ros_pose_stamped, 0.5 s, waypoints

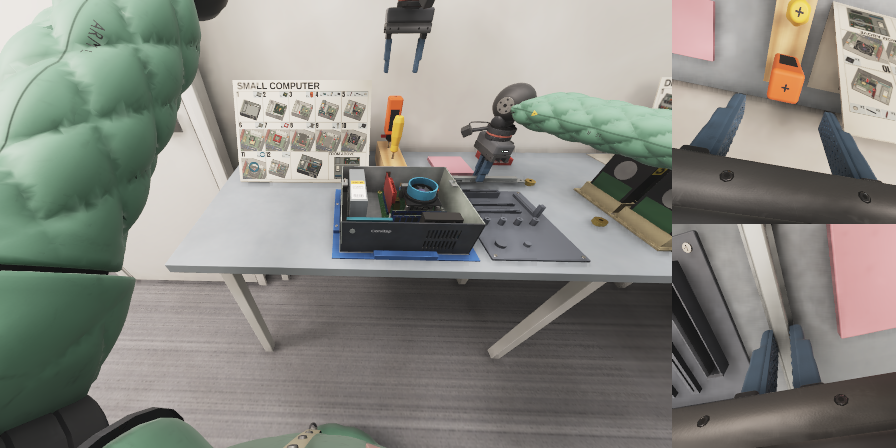R 833 -341 31, 0 0 -100, 99 12 0, 13. L 924 -57 299, 0 0 -100, -11 99 0, 70. Base. Camera 147 9 392, 74 11 -67, 15 -99 0
right_pose: {position: {x: 0.8331, y: -0.3413, z: 0.0307}, orientation: {x: -0.665, y: -0.747, z: -0.001, w: 0.002}}
right_gripper: {position: 0.0131}
left_pose: {position: {x: 0.9241, y: -0.0574, z: 0.2987}, orientation: {x: -0.056, y: 0.998, z: -0.001, w: 0.000}}
left_gripper: {position: 0.0698}
base: {forward: 0.0000, left: 0.0000, turn_left: 0.000}

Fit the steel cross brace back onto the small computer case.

right_pose: {position: {x: 0.8102, y: -0.3079, z: 0.1033}, orientation: {x: -0.664, y: -0.748, z: -0.002, w: 0.002}}
right_gripper: {position: 0.0000}
left_pose: {position: {x: 0.9238, y: -0.0573, z: 0.2990}, orientation: {x: -0.056, y: 0.998, z: -0.002, w: 0.000}}
